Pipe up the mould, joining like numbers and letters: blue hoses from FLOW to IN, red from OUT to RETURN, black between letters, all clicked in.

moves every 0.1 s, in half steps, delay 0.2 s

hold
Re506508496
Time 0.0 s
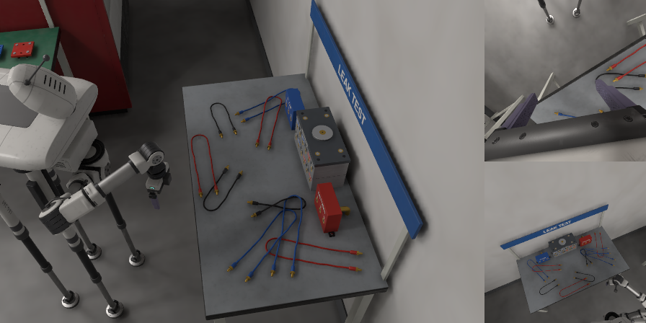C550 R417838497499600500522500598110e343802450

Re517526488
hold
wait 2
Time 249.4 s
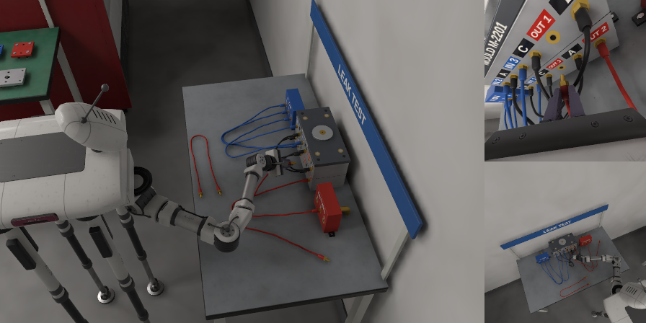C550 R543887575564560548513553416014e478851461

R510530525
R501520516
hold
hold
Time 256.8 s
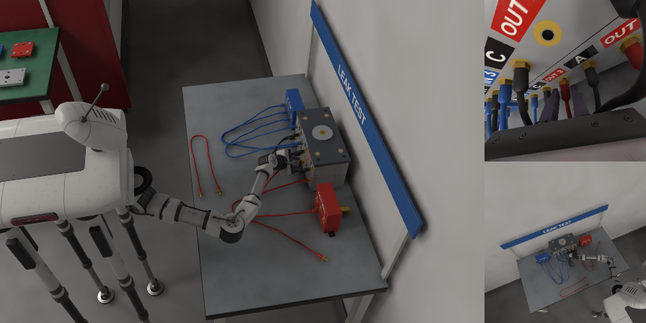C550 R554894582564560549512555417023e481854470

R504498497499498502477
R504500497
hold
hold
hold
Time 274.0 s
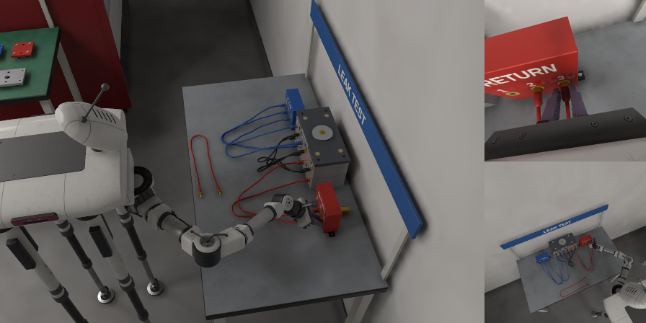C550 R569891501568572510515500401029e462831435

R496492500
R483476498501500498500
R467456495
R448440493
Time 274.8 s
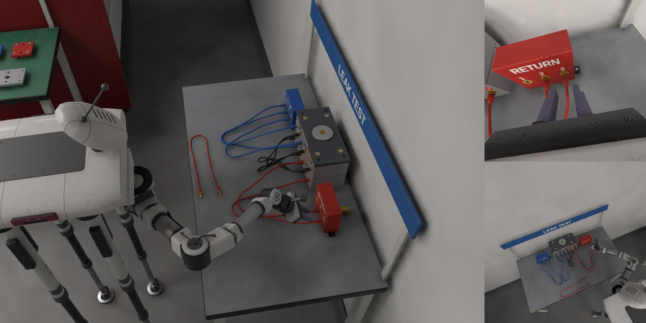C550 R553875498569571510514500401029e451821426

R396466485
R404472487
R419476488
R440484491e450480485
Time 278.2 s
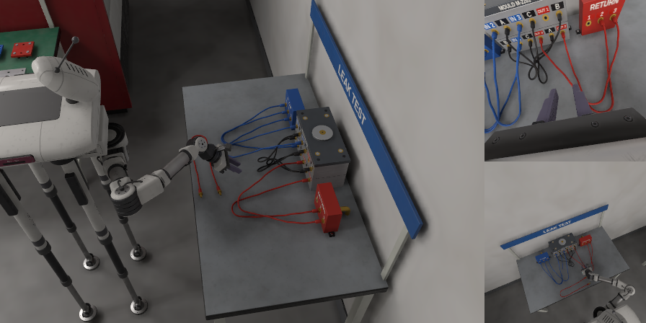C550 R488864550569572510514500401029e393811473

R492510503499512502500
R484518506499526502500
R479526507501538503500e548502521
R471532508501548503500e566526523
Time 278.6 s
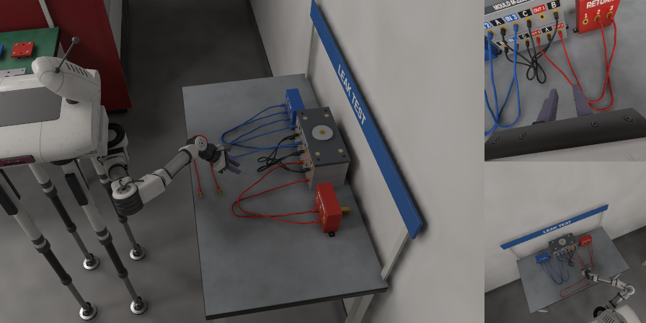C550 R486867551569572500501500400029e396810474

R466536510502552505500e576526535
R466536510502554505500
R466534510501554503500
R463536511501554503500
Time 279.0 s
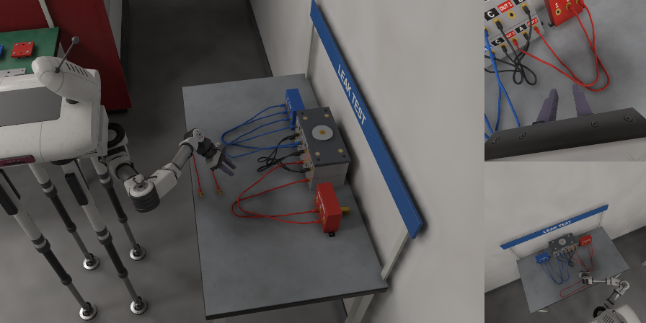C550 R479874552563575479468500405029e411814481

R463538513503554504500e568500562
R463538513503554504500e561498563
R463534513503554504500e554502559
R462536515505554504500e546496560
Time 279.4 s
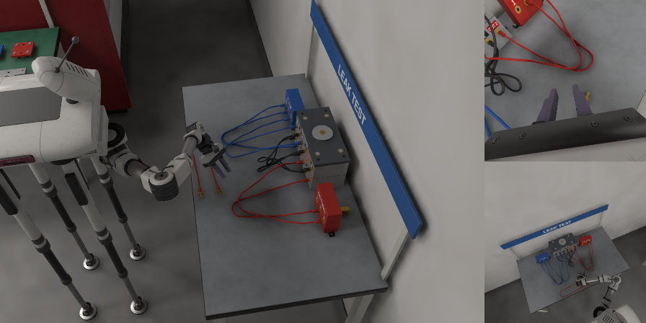C550 R471882555549576457433500426029e426815494

R462536515505552504500e538494554
R464532514504548502500e531492551
R472524511504538502500e520486541
R482516509504526502500e513494524
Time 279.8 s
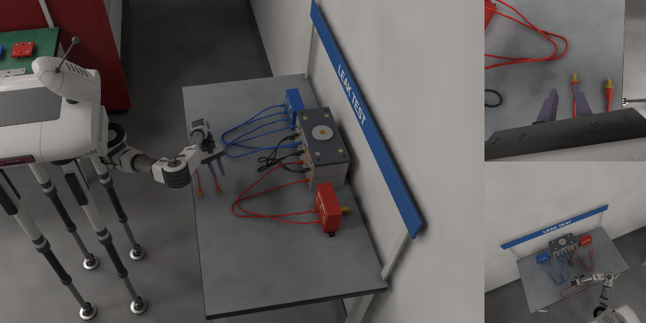C550 R463889558527578444410500456029e434814506

R491510505502514501500e506502510
hold
R500500500
hold
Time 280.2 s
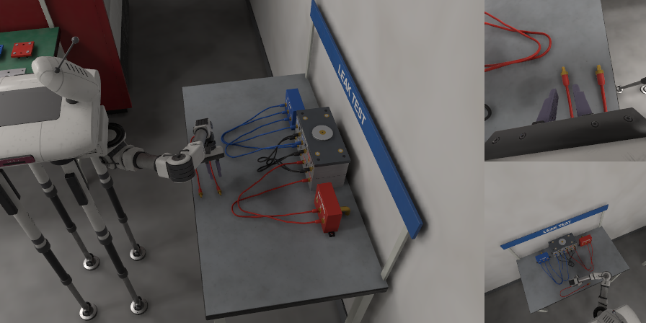C550 R461891559520579441405500468029e436813509

hold
hold
hold
R498500499
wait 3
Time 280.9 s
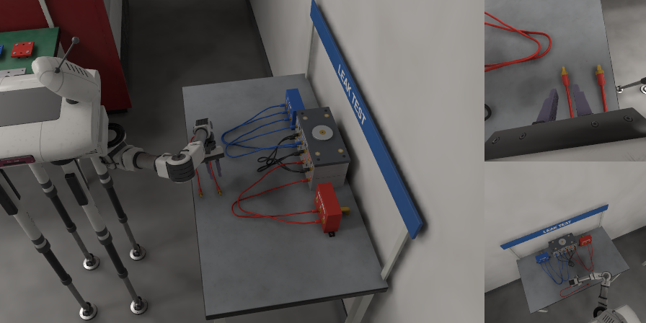C550 R460891559520579442405500468029e436813509

R504512487
R509522473
R511530463
R511534463
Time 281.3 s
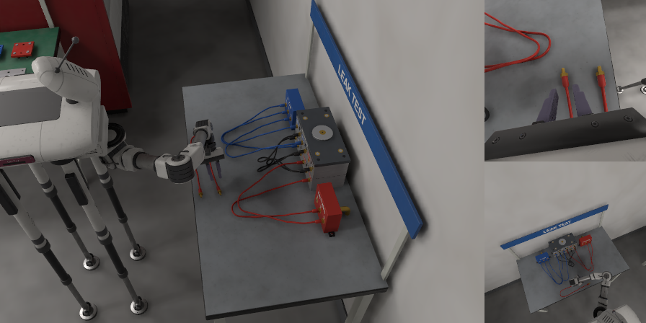C550 R461894556520579442405500468029e435814507

R509532473
R506528483
R503524490
R500520496
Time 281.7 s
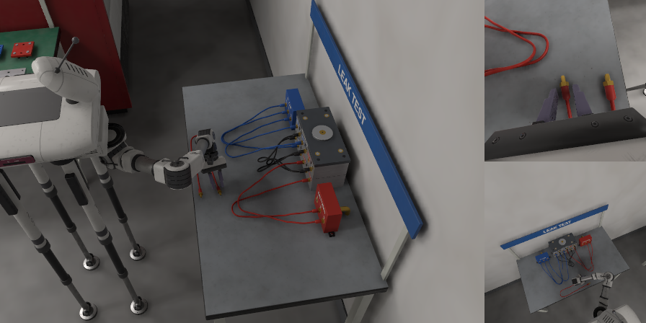C550 R463901550520579442405500468029e434817503

hold
hold
R500508500500500500471
hold
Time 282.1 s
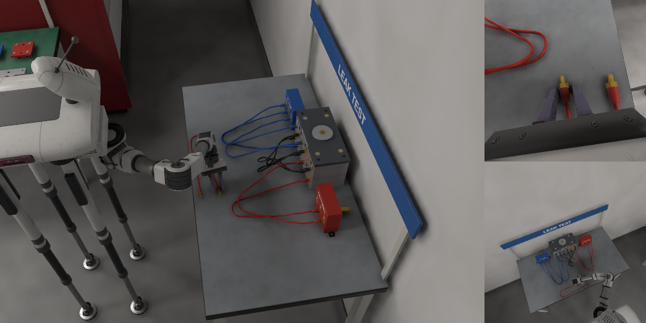C550 R463902549520578441405500468029e434818503

hold
hold
hold
hold
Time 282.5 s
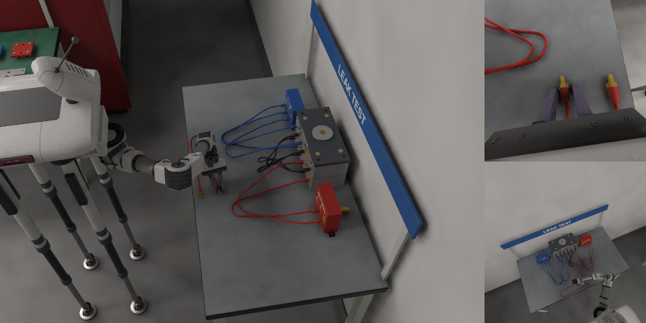C550 R463902549520578441405500468017e434818504

R502504501
R502480505
R504452511
R519424511502494501500
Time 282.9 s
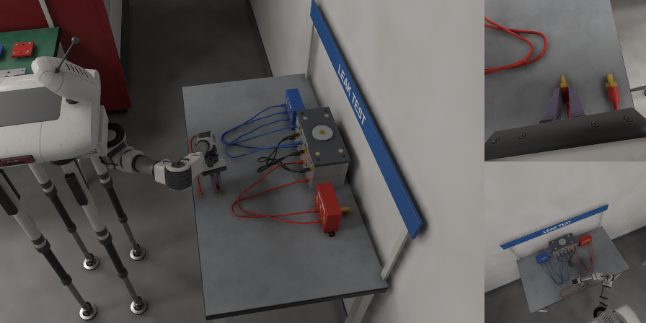C550 R463901550520578441405500468014e434817504

R542414509502486501500
R573424504500476500500
R598438499500466500500
R612444499500458500500
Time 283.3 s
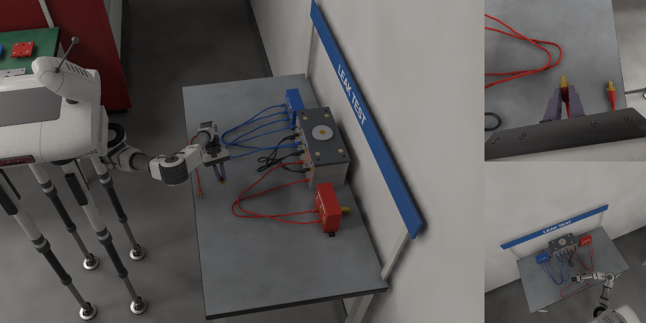C550 R473884552525579444409500459014e430807504

R614446504501454498500e494514481
R604454510499450497500e499528479
R595460515499448497500e499530479
R588462520499446497500e500532482
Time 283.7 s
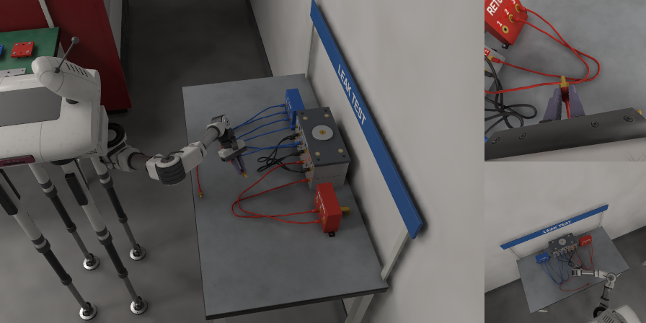C550 R496873553542579456427500431014e429808501

R581466521501446498500e497526483
R576472521499448497500
R570478521498448495500
R563482522498446495500
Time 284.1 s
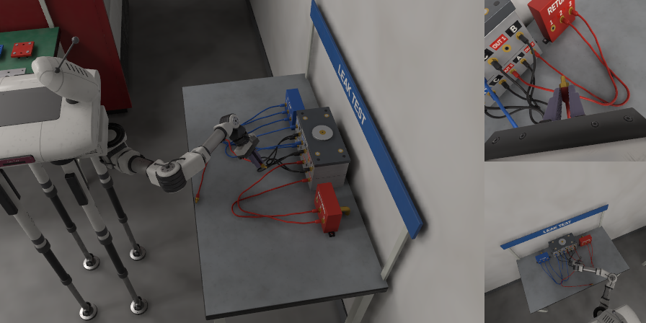C550 R514866557556579475459500409014e429813498

R559488520500446496500
R565500522501450494500
R571510523502454492500
R572526521501466494500
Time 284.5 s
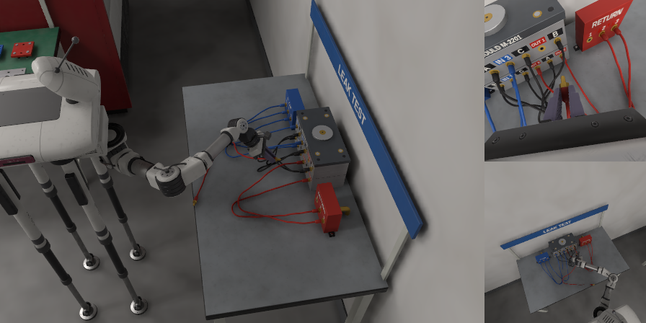C550 R530863562565576501501500400014e429818496

R567536517499480497500
R560540514501490498500
R555540511
R545536508
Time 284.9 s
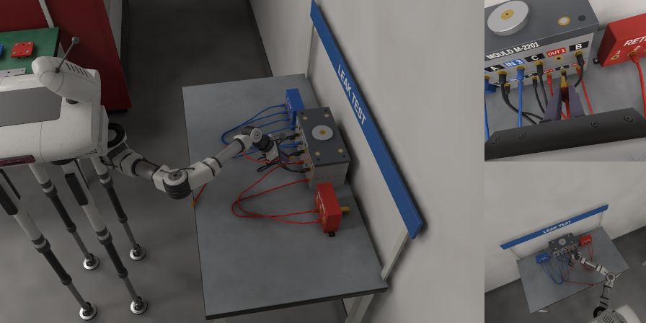C550 R543869565566575510514500401014e435826501

R534530508
R518518504
hold
hold
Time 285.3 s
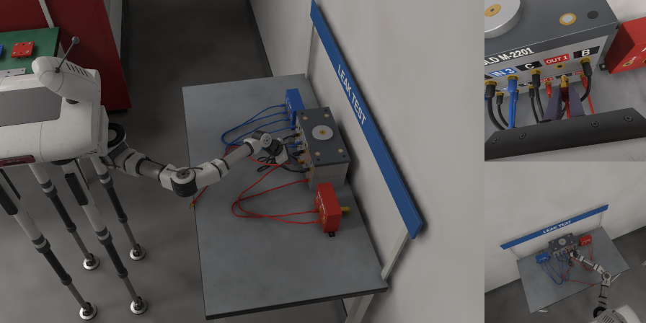C550 R550875567566575510515500401014e439830506

R499500502
hold
hold
R509498504
R519498507
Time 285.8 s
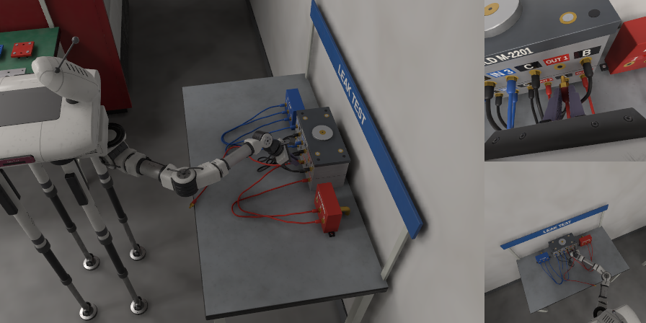C550 R550875567566574510515500401014e439830507

R521500508
R516500503
R514498503
R514498503
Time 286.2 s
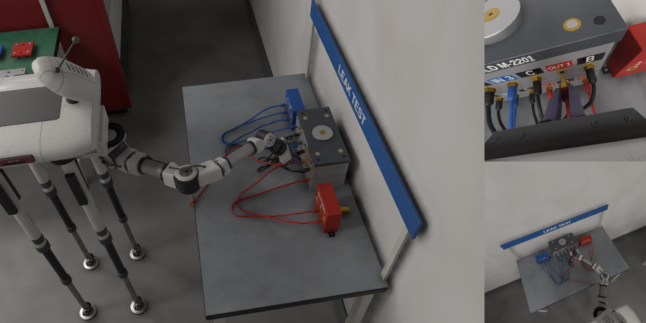C550 R554875568566575510515500401014e441831510

R514500503
R513500502
hold
R507500503
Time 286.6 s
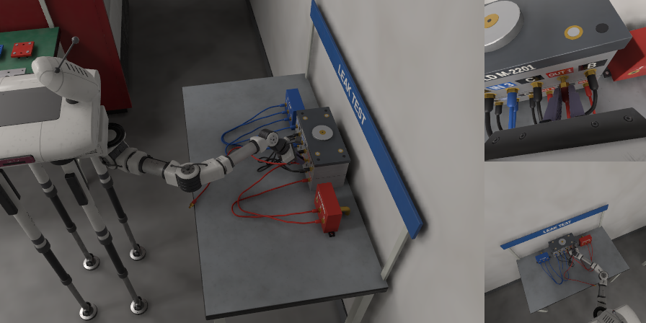C550 R556875568566575510514500401014e442831513

hold
hold
R518502504
R529502505
R530502506
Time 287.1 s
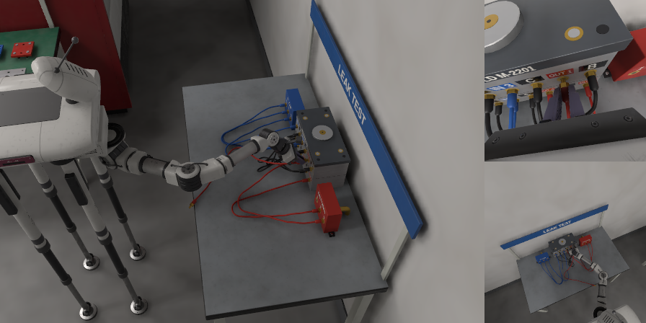C550 R557875569565575510514500401014e443831514

R534502508
R534502508
R524504505
R516504503
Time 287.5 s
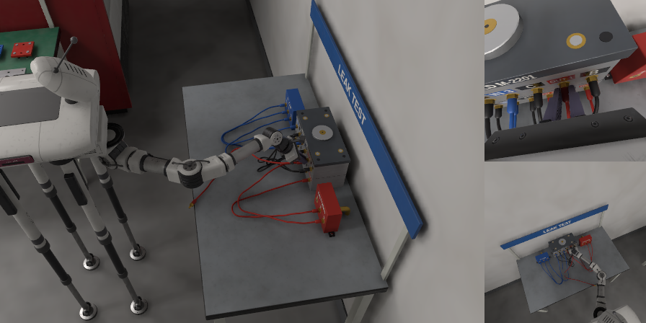C550 R559874569563577509514500401014e444831518

R505504503
R499504502
R496504503
hold
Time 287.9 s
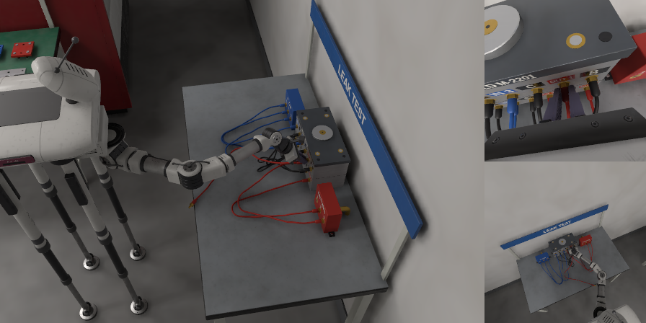C550 R559874569565575510515500401014e443831515

hold
R500500500500500500500
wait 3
R500500500
hold
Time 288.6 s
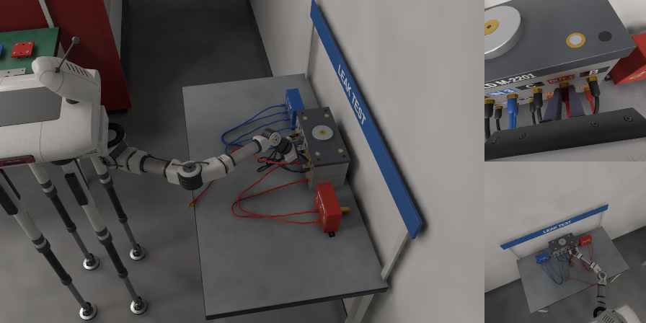C550 R559875569566575510515500401014e443831515

hold
hold
R500500500500500500515
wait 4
R491486500
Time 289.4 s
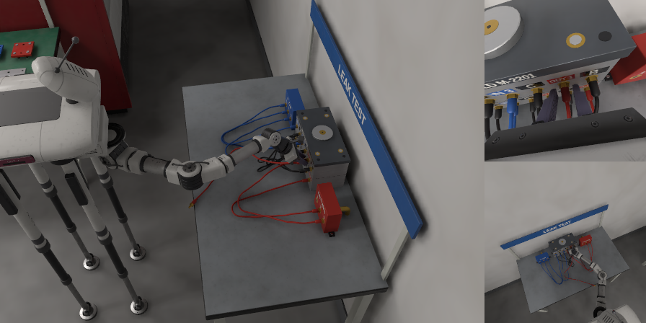C550 R559875569566575510515500401029e443831515

R477466498
R456444490500502500500
R436432480500506500500
R415444463500516500500
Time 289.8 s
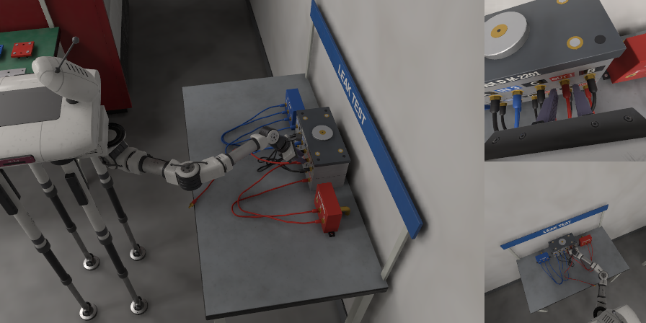C550 R554868568566575509514500401029e441827511

R400470445499528502500
R391490432501534503500
R388502428501536503500
R387508425501538503500
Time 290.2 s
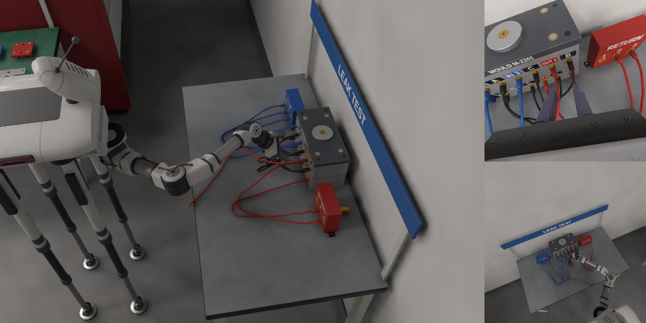C550 R533860557566575498496500400029e429818496

R385508424501540503500
R386508423501540503500
R385508424500540504500
R384508424498540504500
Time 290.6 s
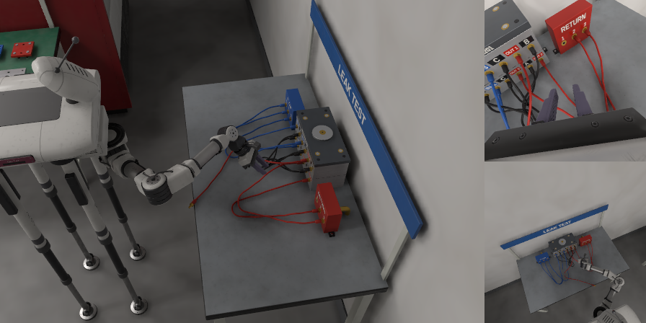C550 R509861541563575480468501405029e413813483

R384508424499540502500
R392508430501536503500e435516460
R405506439501532503500e445524467
R425506453501526503500
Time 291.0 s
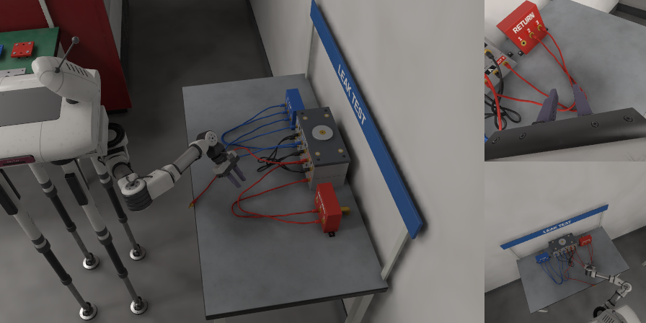C550 R485862525554576463443500418029e398811474

R448504466501520503500
R469502481499512502500
R488502492
hold
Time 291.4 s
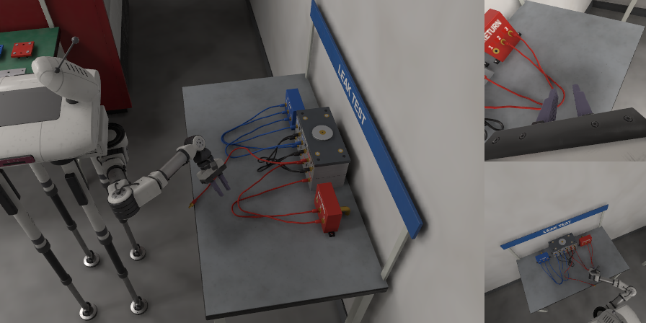C550 R473863517547577456432500427029e390812471

hold
hold
B501502500
B503506500
B506513500
